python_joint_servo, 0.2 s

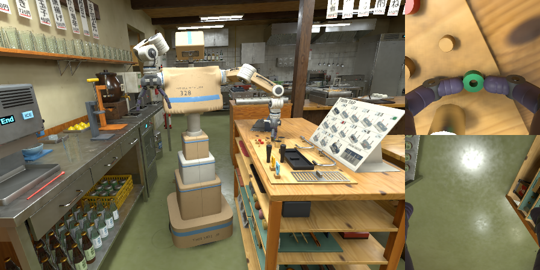R joints 129 7 -142 51 -83 57 29, 489 -284 1140, 0 0 -100, 0 100 0, 126, tips 0 -74 146, 0 74 147. L joints 99 -7 125 86 56 10 147, 405 426 857, 0 1 -100, -73 68 1, 19, tips 0 19 130, 0 -17 131. Torso joints 529. Base. Camera 1482 -296 1296, -93 23 -30, 25 97 -4
right.servo_j([2.252, 0.121, -2.479, 0.895, -1.450, 0.991, 0.514])
right.gripper.move(0.126)
right.move_thumb(0.000, -0.074, 0.146)
right.move_index(0.000, 0.074, 0.147)
left.servo_j([1.725, -0.114, 2.183, 1.508, 0.974, 0.171, 2.561])
left.gripper.move(0.019)
left.move_thumb(0.000, 0.019, 0.130)
left.move_index(0.000, -0.017, 0.131)
torso.move(0.529)
base.move(0.000, 0.000, 0.000)

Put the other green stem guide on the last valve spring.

left.gripper.move(0.003)
left.move_thumb(0.000, 0.017, 0.129)
left.move_index(0.000, -0.012, 0.128)
